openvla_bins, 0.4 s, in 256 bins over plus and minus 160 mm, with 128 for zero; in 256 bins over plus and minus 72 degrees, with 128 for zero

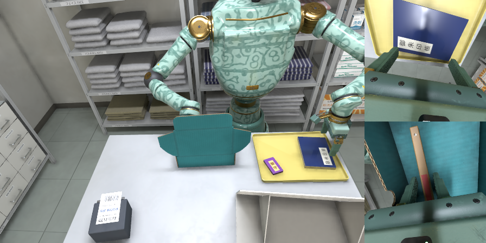R 97 101 1088, 32 70 63, -2 67 -74, 34. L 572 78 947, 12 74 66, 16 -67 72, 110. Base. Camera 827, -11 -74 -66

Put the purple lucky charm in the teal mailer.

124 91 94 128 130 130 80 128 128 128 128 128 128 255 128 128 128
